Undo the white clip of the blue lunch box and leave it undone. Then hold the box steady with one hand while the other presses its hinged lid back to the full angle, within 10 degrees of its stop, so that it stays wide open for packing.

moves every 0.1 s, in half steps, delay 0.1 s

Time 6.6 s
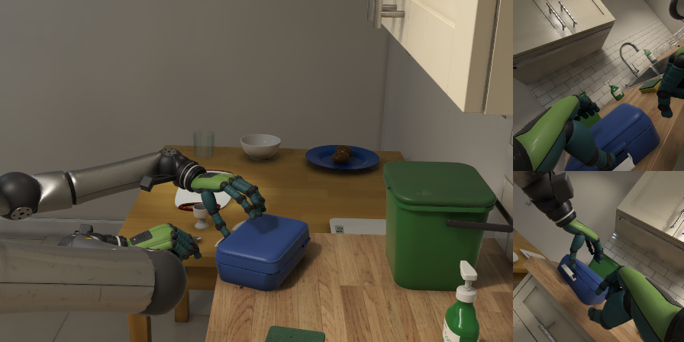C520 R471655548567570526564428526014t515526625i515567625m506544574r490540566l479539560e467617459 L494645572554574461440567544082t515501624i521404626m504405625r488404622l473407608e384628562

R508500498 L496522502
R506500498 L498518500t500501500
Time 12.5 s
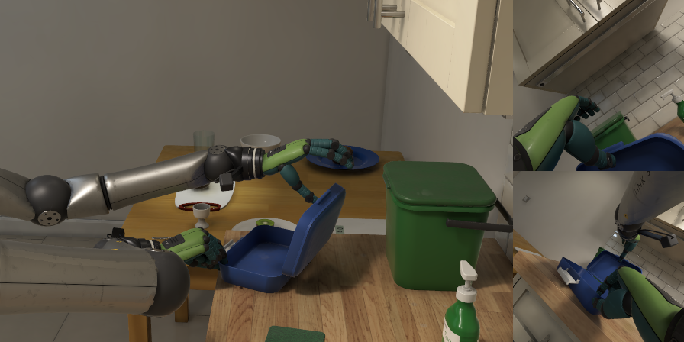C520 R486659552567570527565428526000t516546623i516559624m507545564r490542556l478542551e468616458 L538614554584553489447585507084t515503624i521404626m504405625r488404622l473407608e405623543

Rt500503499i500497499r501500500 L492492504t500497500
Rt500499500i500501500m500500501 L482486510
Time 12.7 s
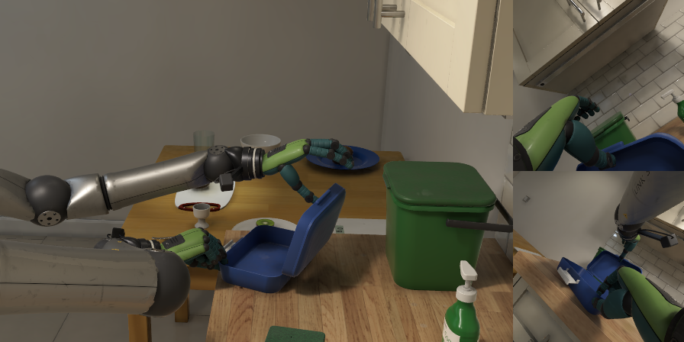C520 R486659552567570527565428526000t516546623i516559624m507545563r490542556l478542551e468616458 L538614554584553489447585507083t515503624i521404626m504405625r488404622l473407608e405623544

R500498500t500499500i500501500r500499500 L470480514e468506542
R500496500t500498500i500502500 L458476518
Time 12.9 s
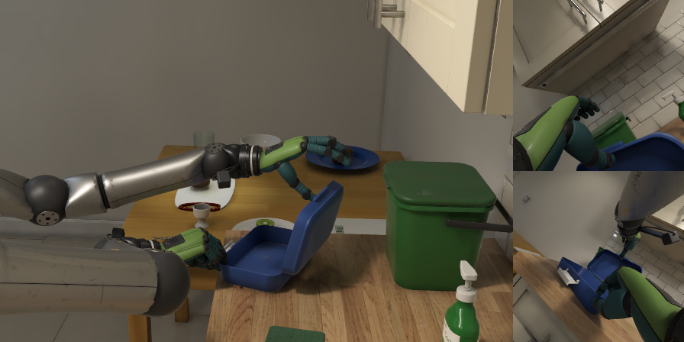C520 R486659552567569527565428526000t515544623i516561624m507545564r491542556l478542551e468616458 L535612556584553489447585507082t515502624i521404626m504405625r488404622l473407608e401624548

R498490500t500498500i500502500 L448476522t501498501
R496482498t500491500i499507500m500499502r500500502l500499501 L444482522t500500501
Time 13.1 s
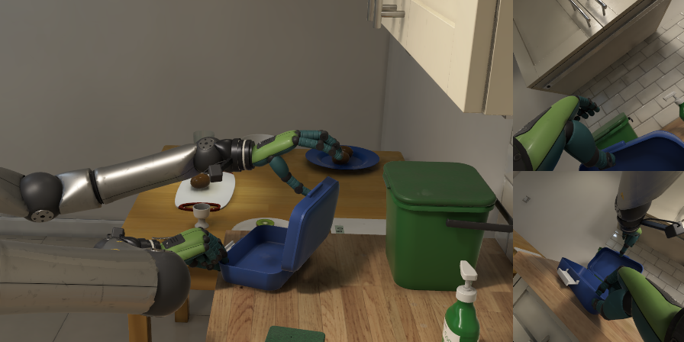C520 R486659552567569527564428526000t515543623i516562624m507545564r490542556l478542551e468616458 L531610557584553489447585507081t515501624i521404626m504405625r488404622l473407608e398624551

R492474496500502500500t500481501i499514501m500499505r500499502l501497503 L442484522t500501500
R484468492t500481501m500501504r500499506l500499503 L442484522
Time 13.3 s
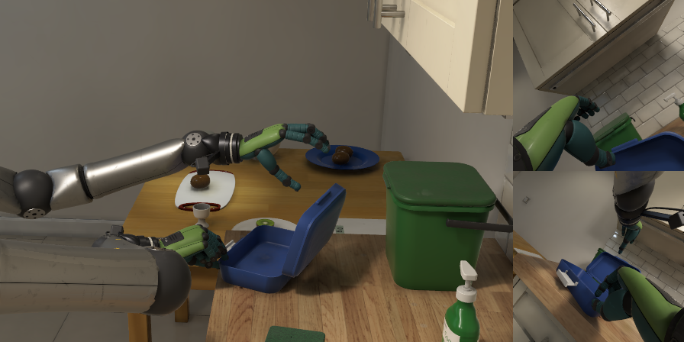C520 R485657552567569527564428526000t515541623i516564624m507545565r490541557l478542551e469615458 L525608560584553489447585507081t515501625i521404626m504405625r488404622l473407608e392625557

R470464488500502500500t500486501i500506501m500500506r500499504l501498505 L440488522
R460464484i500499500m500499505l500499504e502484506 L438492522
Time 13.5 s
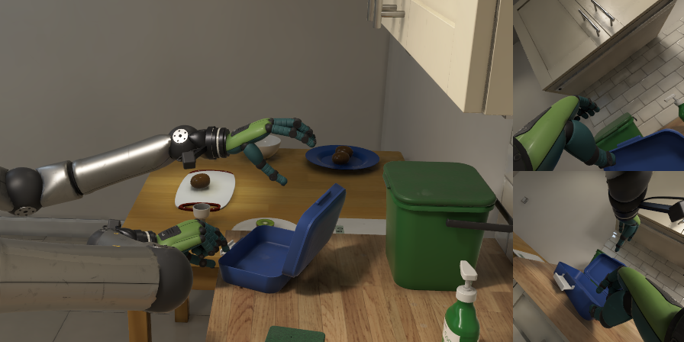C520 R483653551567569526565428525016t515528624i515574625m507544568r490540559l479540554e469614457 L519606562584553489447585507081t515501625i521404626m504405625r488404622l473407608e386626561

R452470482500502500500i500497500r500500502l500499504e500486508 L438494522e440502536
R452478480m500500502r500500502l500500502e496494508 L440496522
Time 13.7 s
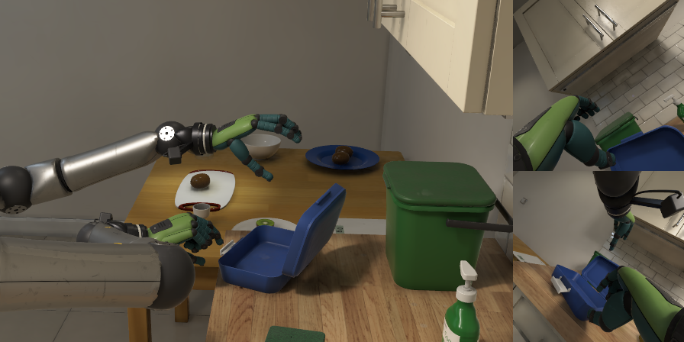C520 R479649549567569526565428525022t515522624i515575626m507544572r490540562l479539557e470612458 L512605565584553489447585507082t515501624i521404626m504405625r488404622l473407608e380627566

R454482480500504500500r500500502l501500502e494500508 L448496520
R460486482r500500502e492500510 L456498516
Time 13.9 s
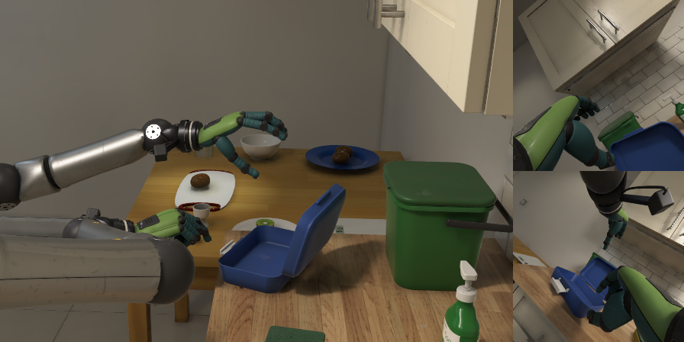C520 R474647547567569526565428524022t515522624i515573625m507543573r490540563l478539558e469612458 L505605567584553489447585507082t515501624i521404626m504405625r488404622l473407608e373627569

R470492488m500500501r500500502 L468500510
R480496492 L480500506
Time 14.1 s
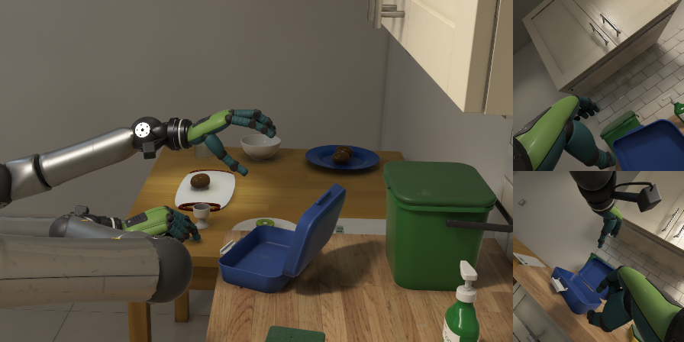C520 R469645545568569525565428523022t515521625i515573626m507544574r490540564l479539559e469612459 L500604569584553489447585507082t515501624i521404626m504405625r488404622l473407608e368627571

R490498496 L492500504
hold
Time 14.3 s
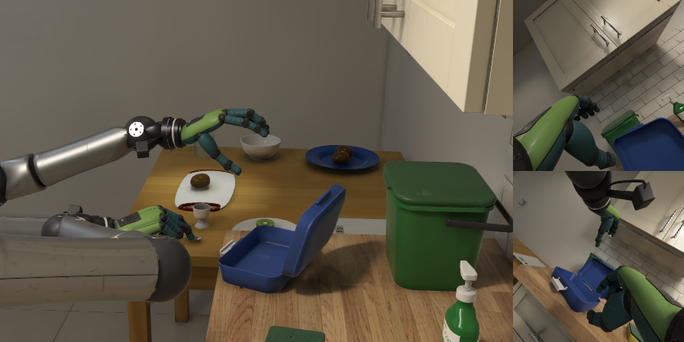C520 R467644544568569525565428523022t515521625i515573626m507544574r490540565l479539559e468612460 L498604569584553489447585508082t515501624i521404626m504405625r488404622l473407608e366628572

hold
hold
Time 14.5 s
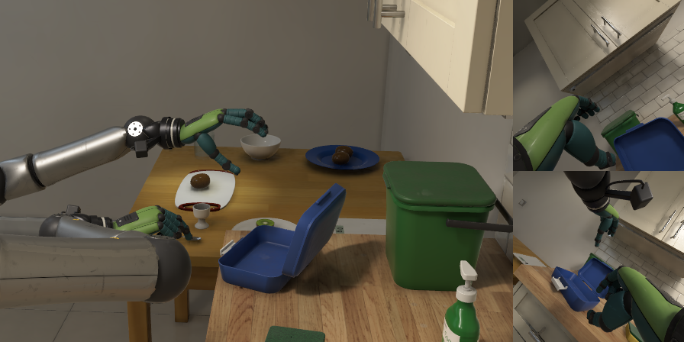C520 R466644544568569525565428523022t515521625i515573626m507544574r490540565l479539559e468612460 L497604570584553489447585508082t515501624i521404626m504405625r488404622l473407608e366628572

hold
hold
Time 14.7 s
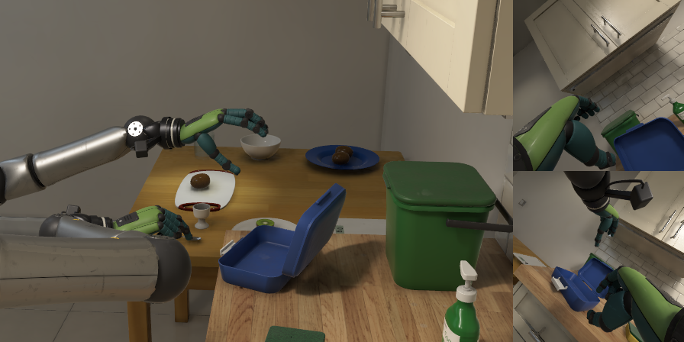C520 R466644544568569525565428523022t515521625i515573626m507544574r490540565l479539559e468612460 L497604570584553489447585508082t515501624i521404626m504405625r488404622l473407608e366628572

hold
hold
